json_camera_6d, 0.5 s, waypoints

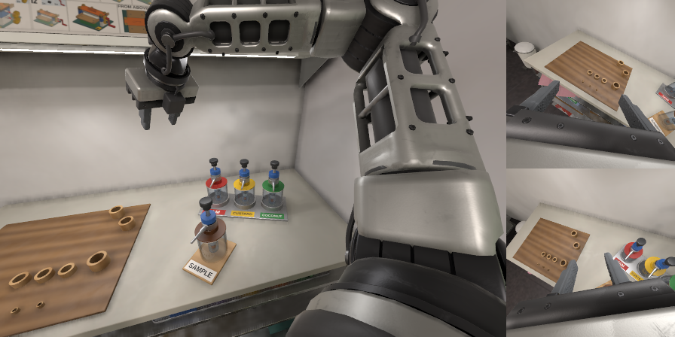R -217 -111 392, -51 43 74, 66 -36 66, 50. L -469 175 99, -49 15 86, 81 -29 52, 110. Base. Head -48 29. Camera 1369, 0 -88 -48
{"right": {"position": [-0.217, -0.111, 0.392], "rotation": [-0.554, -0.827, 0.098, 0.657, -0.362, 0.661], "gripper": 0.050}, "left": {"position": [-0.469, 0.175, 0.099], "rotation": [-0.328, -0.944, -0.025, 0.805, -0.293, 0.515], "gripper": 0.110}, "base": [0.000, 0.000, 0.000], "head": [-0.834, 0.500]}

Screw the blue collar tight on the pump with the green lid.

{"right": {"position": [-0.218, -0.110, 0.392], "rotation": [-0.554, -0.827, 0.095, 0.657, -0.364, 0.660], "gripper": 0.050}, "left": {"position": [-0.470, 0.175, 0.099], "rotation": [-0.329, -0.944, -0.026, 0.805, -0.294, 0.514], "gripper": 0.110}, "base": [-0.014, 0.001, -0.198], "head": [-0.833, 0.500]}
